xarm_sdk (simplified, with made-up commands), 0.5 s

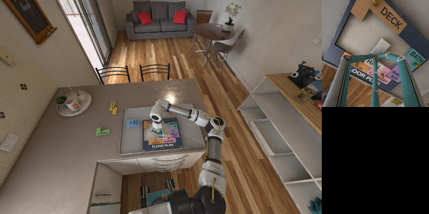R 508 -94 40, 0 -4 -100, 1 -100 4, 11, tips 0 -10 199, 11 7 200, -11 6 200. Base. Camera 87 -22 961, 59 -12 -80, -20 -98 0
arm.set_servo_cartesian([508.1, -94.3, 40.4, 177.8, 0.3, 0.8])
arm.set_gripper_position(54)
arm.move_thumb(0.0, -10.5, 198.5)
arm.move_index(10.9, 6.5, 200.1)
arm.move_middle(-11.1, 6.2, 200.2)
base.move(0.0, 0.0, 0.0)

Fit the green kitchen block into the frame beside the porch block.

arm.set_servo_cartesian([509.5, -96.8, 60.8, 177.7, 0.3, 0.7])
arm.set_gripper_position(117)
arm.move_thumb(0.0, -17.0, 199.4)
arm.move_index(16.2, 10.0, 199.8)
arm.move_middle(-16.3, 9.7, 199.8)
